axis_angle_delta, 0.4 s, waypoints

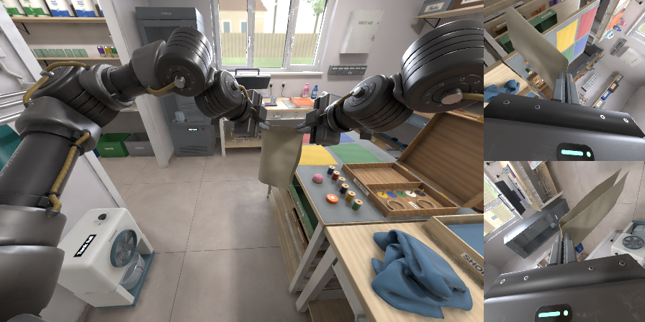R 611 -50 1256, 71 43 -56, -61 0 -79, 2. L 610 59 1257, 72 -42 -56, 62 0 79, 2. Base. Camera 138 20 1451, 80 19 -57, 23 -97 0

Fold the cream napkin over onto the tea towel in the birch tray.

right position: -0.2 -0.1 0.1; rotation: -0.54 -0.12 0.83 0.9; gripper: 0.0
left position: -0.2 0.0 0.0; rotation: -0.54 -0.34 0.77 0.6; gripper: 0.0
base: 0.4 0.0 -0.8
